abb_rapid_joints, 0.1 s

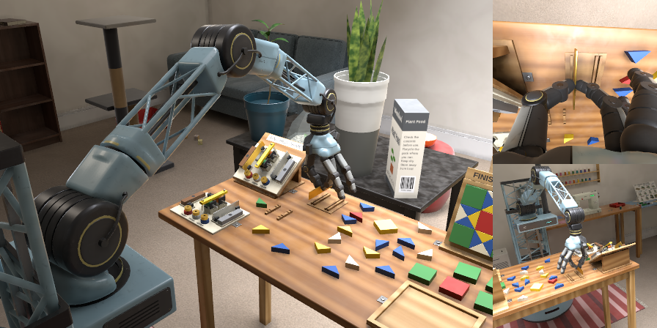R joints -10 56 -6 67 1 57 97, 904 80 66, 0 -8 -100, -1 -100 8, 0, tips 0 -12 176, 30 100 173, 0 10 178, -30 100 173. Torso joints 435. Base. Camera -212 -713 754, 64 65 -41, 71 -71 -2
MoveAbsJ [-10.0,56.3,-6.0,67.0,0.8,57.2,96.6], vmax, fine, tool0;
g_MoveTo 0.0;
Set_thumb [0.0,-11.8,175.7];
Set_index [30.3,100.4,173.1];
Set_middle [0.0,10.3,177.8];
Set_ring [-30.3,100.3,173.2];
Set_torso [435.0];
Set_base [0.0,0.0,0.0];

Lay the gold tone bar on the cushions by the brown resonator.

MoveAbsJ [-10.1,51.5,-4.8,69.6,-0.7,59.2,96.3], vmax, fine, tool0;
Set_thumb [0.0,-7.1,173.9];
Set_index [30.3,100.8,173.0];
Set_middle [0.0,3.9,175.0];
Set_ring [-30.3,100.8,173.1];
